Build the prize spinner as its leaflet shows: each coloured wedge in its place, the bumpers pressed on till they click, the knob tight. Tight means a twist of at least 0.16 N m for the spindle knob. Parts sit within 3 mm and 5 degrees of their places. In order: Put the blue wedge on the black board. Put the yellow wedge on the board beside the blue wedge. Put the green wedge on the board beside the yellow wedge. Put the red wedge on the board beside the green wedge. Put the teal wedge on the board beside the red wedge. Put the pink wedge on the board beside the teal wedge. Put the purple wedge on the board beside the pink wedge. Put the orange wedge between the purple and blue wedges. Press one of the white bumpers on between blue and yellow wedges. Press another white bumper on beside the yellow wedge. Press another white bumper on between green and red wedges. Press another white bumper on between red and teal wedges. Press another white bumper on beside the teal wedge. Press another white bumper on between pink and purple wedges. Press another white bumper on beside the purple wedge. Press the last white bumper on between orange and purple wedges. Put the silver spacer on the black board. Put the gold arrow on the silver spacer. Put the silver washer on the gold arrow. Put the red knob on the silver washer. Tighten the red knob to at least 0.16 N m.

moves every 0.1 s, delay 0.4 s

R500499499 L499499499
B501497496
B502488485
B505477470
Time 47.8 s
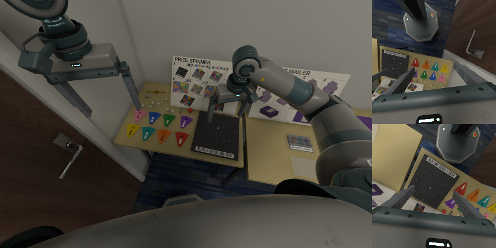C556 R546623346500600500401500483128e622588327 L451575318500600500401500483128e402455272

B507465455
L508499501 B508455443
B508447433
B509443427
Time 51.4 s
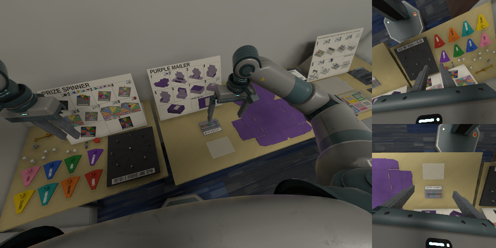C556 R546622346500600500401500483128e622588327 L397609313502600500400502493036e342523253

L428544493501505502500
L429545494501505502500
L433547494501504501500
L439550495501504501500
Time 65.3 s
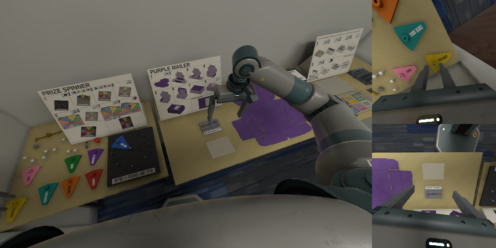C556 R546622347500600500401500483128e622588328 L316665265482598501491500400035e342548197

hold
L501508498500501500500
L501517498501501500489
L501522498
L501518499
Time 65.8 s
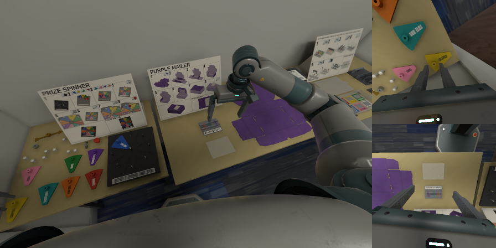C556 R546622347500600500401500483128e622588328 L316665265482598501491500400035e342548197

L501511499
L502505500
L502502499
L501500499500500500475
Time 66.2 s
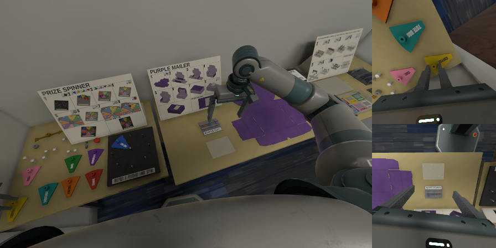C556 R546622347500600500401500483128e622588328 L316671265482598502490500401024e341548201

hold
hold
hold
L501497499
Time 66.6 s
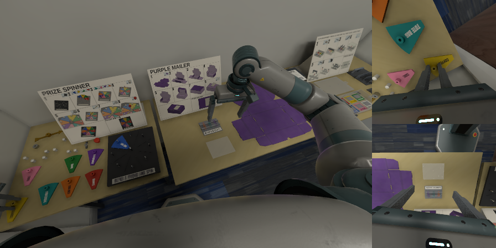C556 R546622347500600500401500483128e622588328 L316673265482598502490500401024e341548202

L501484499
L502468500
L506457503
L510455506
L509468505
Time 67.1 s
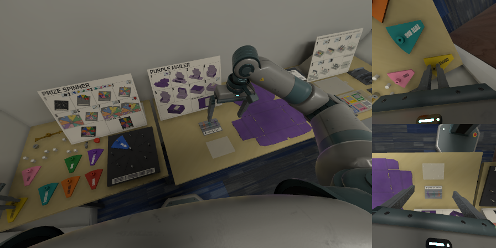C556 R546623347500600500401500483128e622588328 L316672265482598502490500401015e341548202

hold
L502494501
L501498500
hold
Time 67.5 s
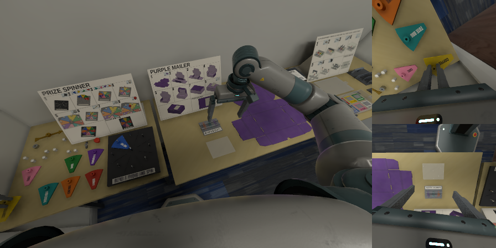C556 R546622347500600500401500483128e622588328 L317662266482598502490500401015e343547195

hold
L511495507
L523492516
L540489530
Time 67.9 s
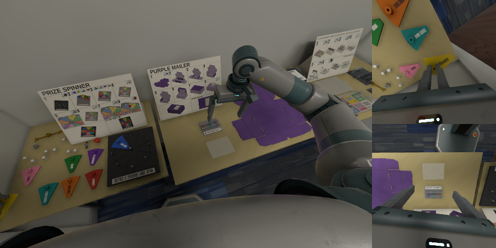C556 R546622347500600500401500483128e622588328 L318658267482598502490500401015e343546194

L553489539
L562491546500501500500
L566494549
L567497550
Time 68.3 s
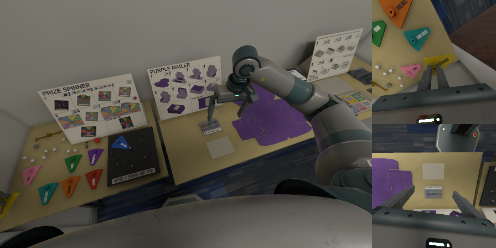C556 R546622347500600500401500483128e622588328 L321657269482598502490500401015e343546195

L568498550
L569499550
L569498550500501500500e500509582
L569498550e505508585
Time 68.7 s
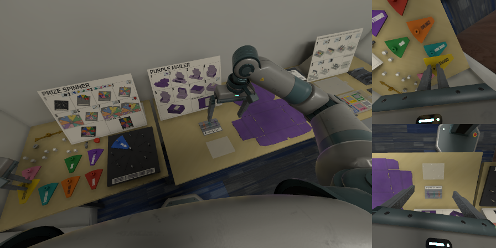C556 R546623347500600500401500483128e622588328 L341654285482598502489500401015e339548212

L568498550e511508587
L568499550500501499500e517508587
L568499550e523509586
L568499550e530509586
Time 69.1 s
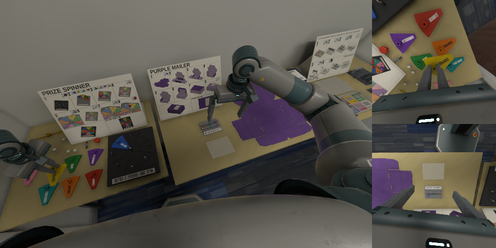C556 R546622346500600500401500483128e622588328 L361654299482598502489500401015e337550230

L568498550500501500500
L569499551
L568499550
L567501549e548509571
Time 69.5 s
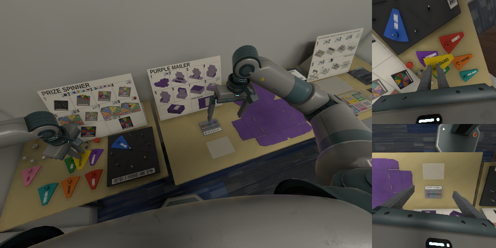C556 R546622346500600500401500483128e622588327 L382654316482598502488500401015e341553258

L564502546
L554504540
L542504531501501499500
L525503518
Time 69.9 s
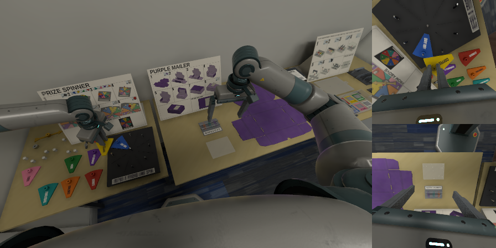C556 R546623346500600500401500483128e622588327 L404654333482598501487499401015e353556284

hold
hold
hold
hold
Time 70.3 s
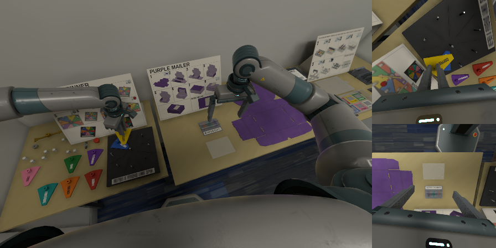C556 R546622346500600500401500483128e622588327 L422655347482598501487499401015e367559302

hold
hold
hold
L499500499
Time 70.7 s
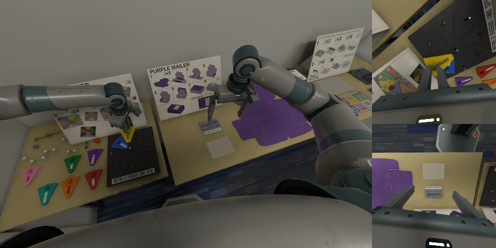C556 R546622346500600500401500483128e622588327 L426655349482598502486500401015e370559305

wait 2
L499506499
L499512498500499501500
L499516498
L500516499
L500516500501500500500e504507502
